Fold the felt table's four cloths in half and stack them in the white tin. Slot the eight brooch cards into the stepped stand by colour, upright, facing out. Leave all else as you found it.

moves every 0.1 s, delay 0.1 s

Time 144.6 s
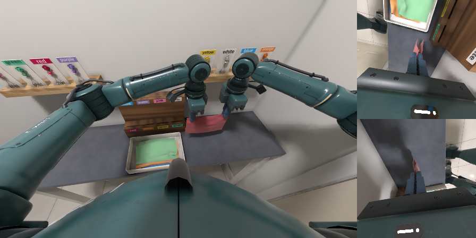C548 R547595339500600499513499401003e606549293 L510595333501600500486500599003e439552311 E500548

R474500497 L473501497
R474500497 L474501496499500501500
R474500497 L474500496
R475500497 L474500497
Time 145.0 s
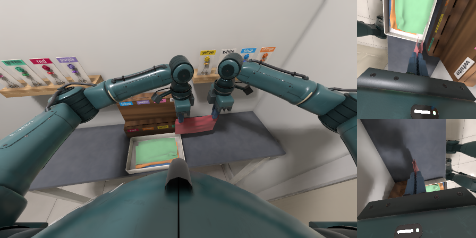C548 R535595337500600499513499401003e599550298 L499595332500600499486501599003e428554310 E500548

R474500497 L474500497
R474500497 L474500497
R474500497 L474500497
R474500497 L474500497
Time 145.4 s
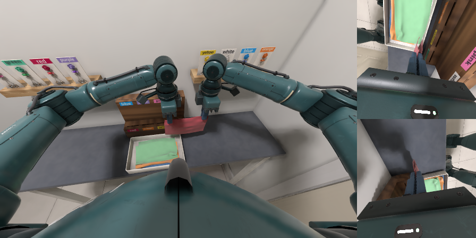C548 R523595336500600499513499401003e590551303 L487595330500600499486501599003e418554307 E500548

R474500498e480497509 L474500497
R474500497 L474500497
R474500497 L474500497
R474500497 L474500497
